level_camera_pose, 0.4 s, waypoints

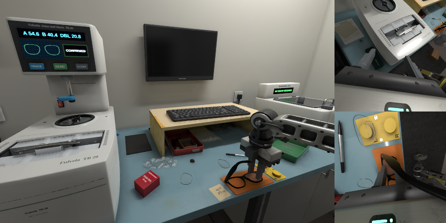R 320 358 407, 7 100 3, 34 0 -94, 21. L -428 110 166, 34 67 66, 89 0 -45, 80. Base. Head -20 17. Camera 384, 0 29 96, 100 0 0
R580589352507600503534500406021 L393528291534567566589500455080 B500500500 E500500

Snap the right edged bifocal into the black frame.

R581589352515599506534500406000
